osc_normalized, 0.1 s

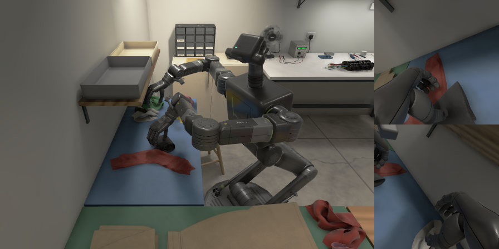R 430 -394 917, 34 7 -94, 92 19 34, 54, tips 15 12 125, 21 81 125, 4 81 125, -12 82 122, -28 83 109. L 486 -133 853, 10 1 -100, -99 -13 -10, 47, tips 15 -14 124, 21 -76 125, 4 -76 125, -12 -76 121, -27 -78 110. Base. Camera 702 760 1538, -32 -77 -55, -92 39 0

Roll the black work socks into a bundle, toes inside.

[0.000, 0.000, 0.000, 0.000, 0.000, 0.000, -0.13, 0.000, 0.000, 0.000, 0.000, 0.000, 0.000, 0.000, 0.000, 0.000, 0.000, 0.000, 0.000, 0.000, 0.000, 0.000, -0.017, -0.008, 0.032, -0.002, 0.007, -0.034, -0.04, 0.000, 0.000, 0.000, 0.000, -0.007, 0.000, 0.000, -0.007, 0.000, 0.000, -0.007, 0.000, 0.000, -0.007, 0.000, 0.000, 0.000, 0.000]
